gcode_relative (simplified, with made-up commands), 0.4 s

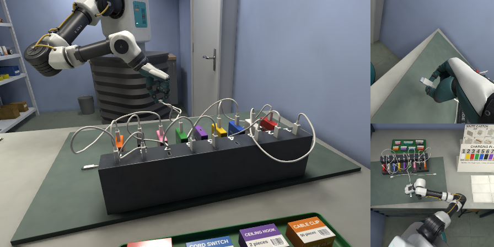R 358 -271 122, 5 -3 -100, 66 75 1, 3, tips 16 36 123, 16 62 124, 7 45 62, -10 43 56, -22 42 51. Base. Camera 836 -881 347, -48 79 -39, 86 51 -2

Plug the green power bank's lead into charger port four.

G91 G1 X60.3 Y-27.0 Z22.1 A0.0 B0.3 C-7.4 S0.0
